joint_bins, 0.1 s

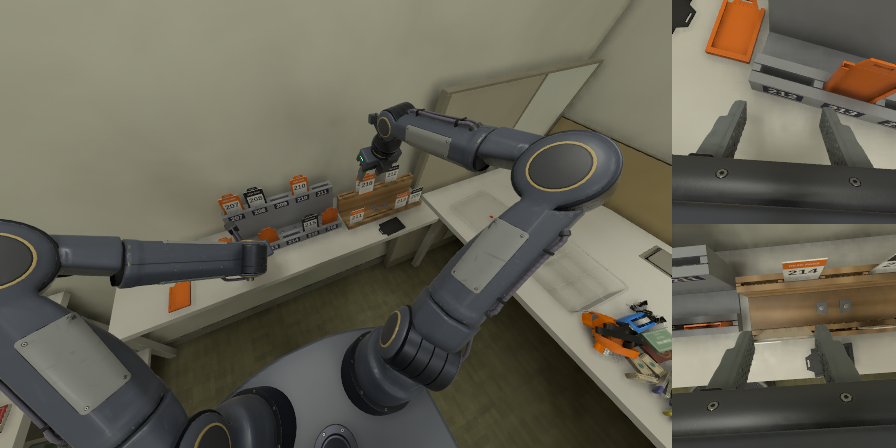R joints 47 20 49 90 -39 57 8, 526 -348 229, 37 0 -93, 1 -100 1, 53. L joints -4 43 30 120 77 -58 119, 480 73 83, 61 13 -78, 21 -98 0, 65. Torso joints 497. Base. Camera 43 -31 685, 58 -24 -78, -39 -92 0

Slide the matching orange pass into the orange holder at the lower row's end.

119 126 127 135 125 126 141 110 142 123 127 121 141 144 97 150 128 128 128 128
